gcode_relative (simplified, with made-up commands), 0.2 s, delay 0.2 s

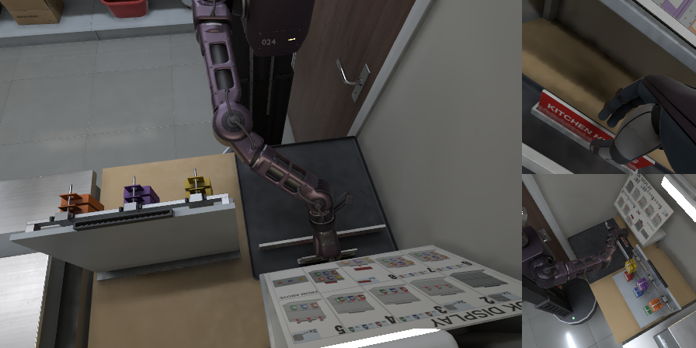R 628 49 952, 1 17 -98, 100 -3 0, 22, tips 12 22 105, 20 56 105, 5 57 105, -8 34 56, -18 33 50. Base. Camera 770 -207 1768, -44 13 -89, 20 98 4

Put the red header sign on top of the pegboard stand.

G91 G1 X1.7 Y-0.1 Z-3.2
